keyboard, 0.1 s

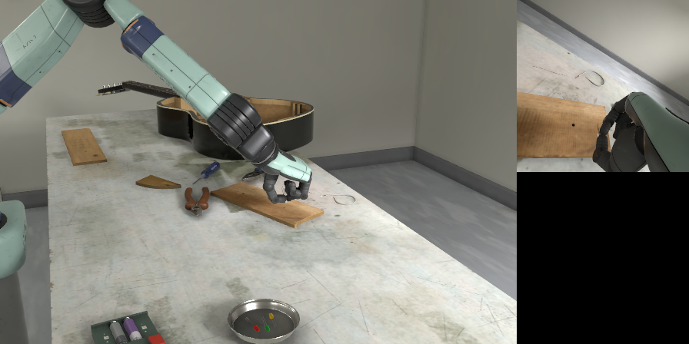R 55 436 1086, 0 98 18, 93 -6 35, 0, tips 18 38 107, 19 53 108, 7 44 67, -10 41 59, -21 41 54. Camera 473, 0 32 95, 100 1 0

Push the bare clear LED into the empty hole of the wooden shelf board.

> f1 i1 e2 j1
